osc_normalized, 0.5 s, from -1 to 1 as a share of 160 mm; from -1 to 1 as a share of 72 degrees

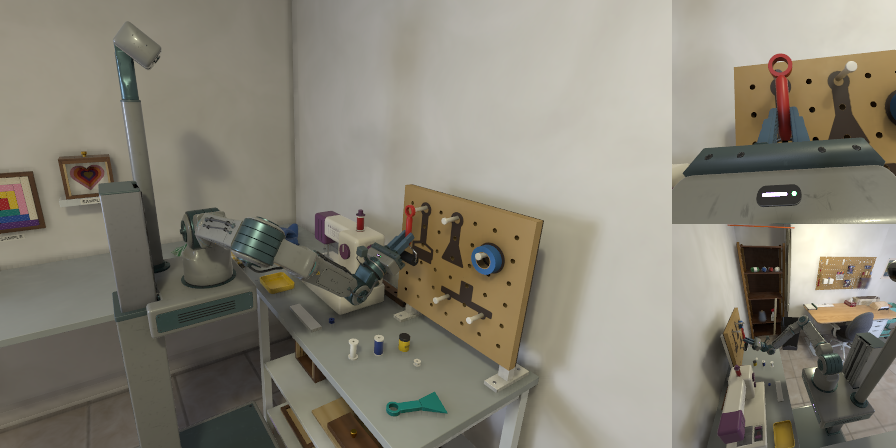R 563 -340 343, 82 0 57, 0 -100 -1, 17. Base. Camera -166 -1123 722, 50 81 -31, 85 -52 1

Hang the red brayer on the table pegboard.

[0.087, 0.026, -0.018, -0.009, 0.004, 0.011, 1.00, 0.000, 0.000, 0.000]
